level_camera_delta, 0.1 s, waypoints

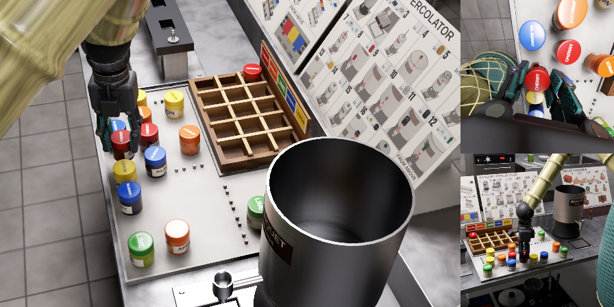R -197 754 824, 1 100 1, 100 -1 -4, 42. Camera 842, 2 69 72, 100 -2 0

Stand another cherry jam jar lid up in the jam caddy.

R521450526500514500490
